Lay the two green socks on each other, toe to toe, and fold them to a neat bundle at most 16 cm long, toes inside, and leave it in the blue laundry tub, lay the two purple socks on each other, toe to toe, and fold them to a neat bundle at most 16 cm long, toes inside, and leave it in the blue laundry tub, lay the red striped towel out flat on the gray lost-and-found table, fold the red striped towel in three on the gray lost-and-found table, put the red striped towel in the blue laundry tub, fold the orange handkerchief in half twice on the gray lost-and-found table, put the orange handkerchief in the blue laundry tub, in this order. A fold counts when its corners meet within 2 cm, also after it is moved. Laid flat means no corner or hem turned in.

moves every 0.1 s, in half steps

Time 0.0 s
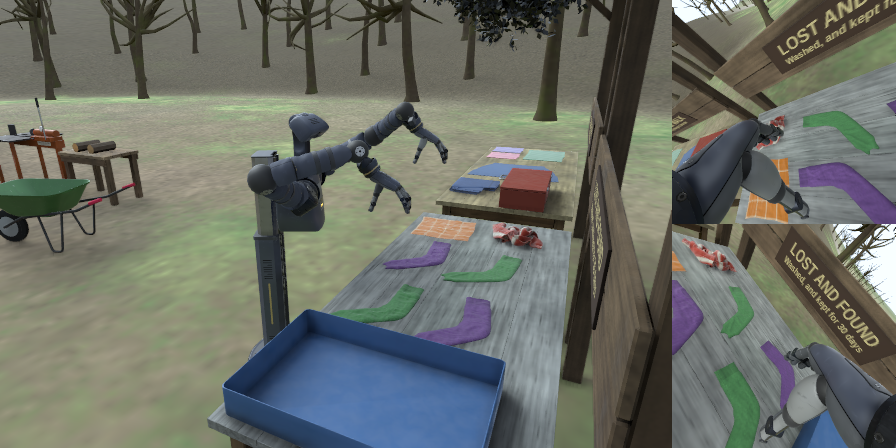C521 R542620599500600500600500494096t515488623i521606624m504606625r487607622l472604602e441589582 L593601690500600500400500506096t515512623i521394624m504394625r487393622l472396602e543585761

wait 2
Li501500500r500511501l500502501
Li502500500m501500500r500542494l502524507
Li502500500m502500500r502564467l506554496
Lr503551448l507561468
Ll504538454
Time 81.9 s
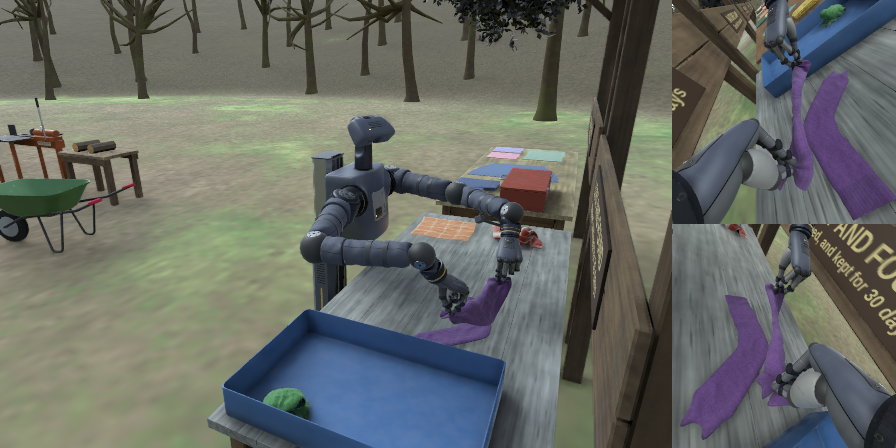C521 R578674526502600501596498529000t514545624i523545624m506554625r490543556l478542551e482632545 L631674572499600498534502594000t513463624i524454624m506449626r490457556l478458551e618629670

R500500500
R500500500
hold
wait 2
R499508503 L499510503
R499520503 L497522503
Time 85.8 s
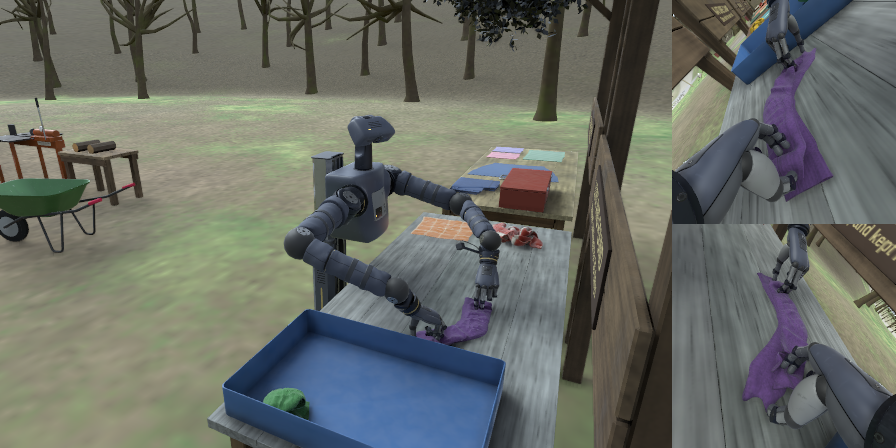C521 R563705537502600500596498529054t515515624i522585624m506584625r490540566l478539559e470630549 L621705588499600498534502594024t516467621i523427624m506430623r490460563l479461558e628647688

R493504499i501495501m500494501 L502502506t503472491r500500497l501500497
R492504497i501494501m500493500 L502500506t500492498i499508499m500507499r500500497l501500498
R492506497i501495501m500493500 L502500506t499507505i500502501m500501502l500500498
R492506497i501495501m500494500 L502500504t498510505i500500501r500500497l500500498e503492503
R492504497i500496500m500495500 L502500504t498509505m500500502l500500498
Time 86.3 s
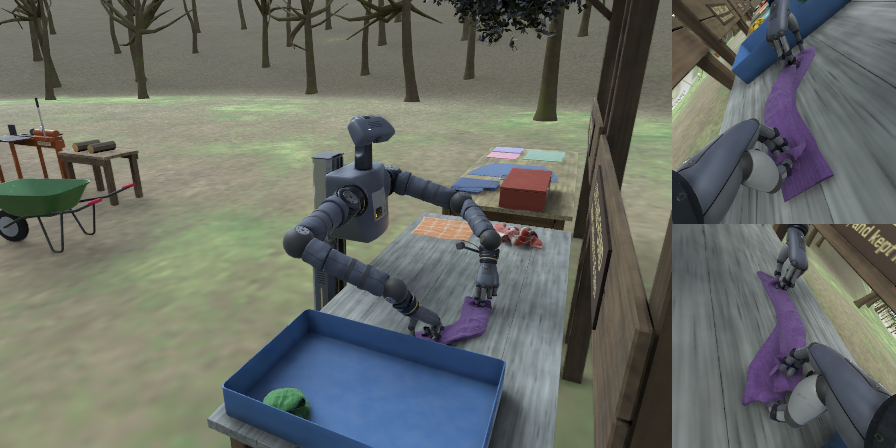C521 R562705536502600500596498529045t515517624i524578626m506577626r490540566l478539559e470629550 L622705589499600498534502594006t516458620i523435625m506438623r490460559l479460554e628646690

R493500499i500496500m500496500 L502494504i501500500r500499497l500499498
R495492498 L501488502t499504502i501500500r500499499
R495478498 L501476502t500503501r499498500
R497464499 L502466504t500503501r500499502l500500501
R498454501i500501500m500501500 L502458504i500499501m500499501r500500503l500500502
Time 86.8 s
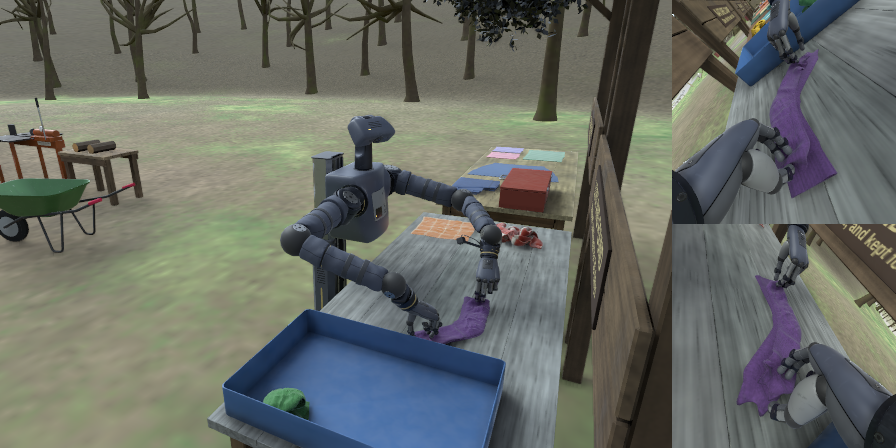C521 R561699536502600500596498529042t515517624i524575626m506574626r490540566l478539559e468627550 L622699590499600498534502594013t515464623i524435625m506438624r490458559l478460553e630643691

R498450501i500502500m500502500 L501454502t500502501r500501503l500501503
R500460500 L500460500t500513501i500494501m501491501r500500504l500501505
R500474500 L500474500t500518501i500490500m501486500r500500504l500500503
R500488500m500501500 L500488500t500515500l500500502
Lr500500502l501500501
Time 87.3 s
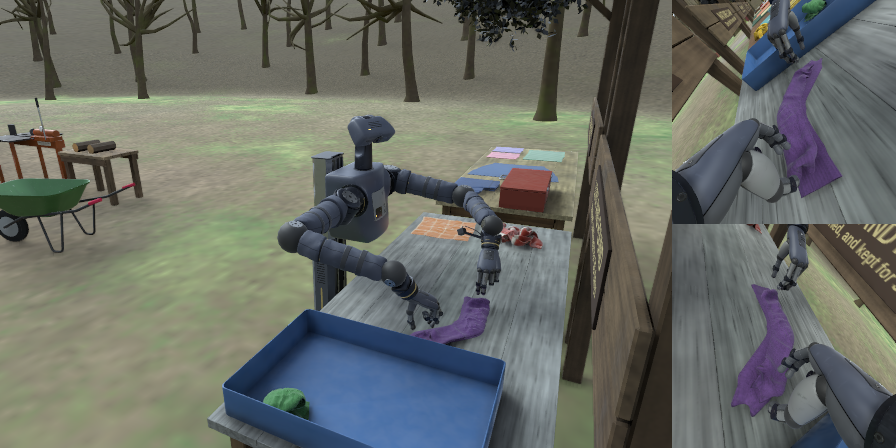C521 R561692536501600500596498529044t515517624i524576626m506576626r490540566l478539559e466625551 L622692590499600498534502594041t515481624i524425625m507424625r490459564l478460558e631639692

hold
R500500500 Lr500501501l501500501
R500502500t500496501i500504500m500504500 L501500502r500501501
R502512504500498500500t500492501i500508500m500508500 L504496509
R502528510500496500500t500493500 L508492518
R502544514500494500500 L516486532e515486531
